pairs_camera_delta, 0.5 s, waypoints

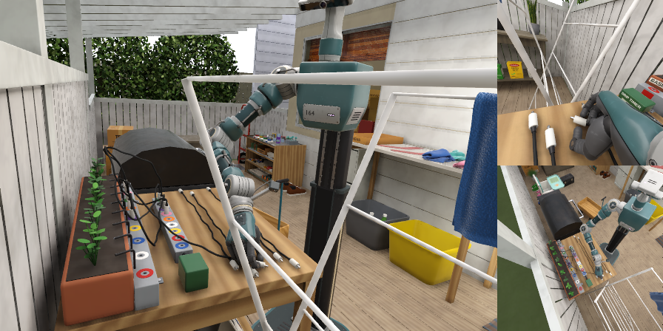R 27 248 743, 34 94 -3, -23 5 -97, 10, tips 18 29 107, 18 65 107, 6 44 75, -10 40 66, -21 39 59. Base. Camera 421, 6 -97 -25

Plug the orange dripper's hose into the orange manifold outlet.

position x=+0 y=+6 z=+1 rotation rx=+0.5 ry=+0.1 rz=+0.1 grip=-9 thumb thumb_x=+0 thumb_y=+5 thumb_z=+0 index index_x=+1 index_y=-9 index_z=+1 middle middle_x=+0 middle_y=+0 middle_z=-1 ring ring_x=+0 ring_y=+0 ring_z=+0 little little_x=-1 little_y=+0 little_z=+0 | base forward=+0 left=+0 turn_left=+0.0
